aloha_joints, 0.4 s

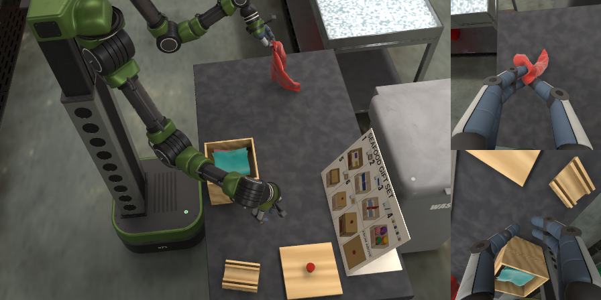R joints 47 27 84 41 -101 109, 508 -572 200, 0 0 -100, -82 -58 0, 19, tips 0 -18 145, 12 17 146, -12 17 147. L joints 2 13 108 34 -97 84, 623 189 246, 49 11 -86, -6 -99 -16, 0, tips 0 4 146, 12 -5 148, -12 -6 147. Torso joints 717. Base. Camera 404 -1271 1566, -1 58 -81, 99 -8 -7
[0.034, 0.233, 1.891, 0.602, -1.697, 1.464, 0.00, 0.000, 0.004, 0.146, 0.012, -0.005, 0.148, -0.012, -0.006, 0.147, 0.818, 0.467, 1.459, 0.708, -1.755, 1.905, 0.15, 0.000, -0.018, 0.145, 0.012, 0.017, 0.146, -0.012, 0.017, 0.147, 0.717, 0.000, 0.000, 0.000]

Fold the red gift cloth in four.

[-0.034, 0.251, 2.068, 0.634, -1.859, 1.698, 0.00, 0.000, -0.012, 0.138, 0.012, 0.009, 0.142, -0.012, 0.007, 0.142, 0.818, 0.467, 1.459, 0.708, -1.755, 1.905, 0.15, 0.000, -0.019, 0.145, 0.012, 0.018, 0.146, -0.012, 0.018, 0.147, 0.717, 0.000, 0.000, 0.000]
